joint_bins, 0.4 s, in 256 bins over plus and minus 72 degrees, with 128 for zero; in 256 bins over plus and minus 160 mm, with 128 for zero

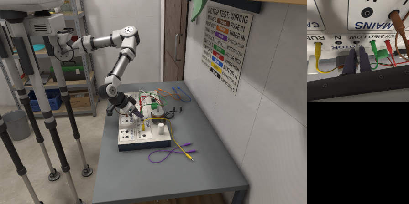R joints 0 102 115 120 -62 -94 -143, 618 -280 79, 61 22 -76, -35 94 -1, 10. Torso joints 672. Base. Camera 595 -1120 636, 9 86 -50, 99 -11 -1

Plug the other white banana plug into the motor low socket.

130 125 132 126 131 130 126 0 128 128 128 128
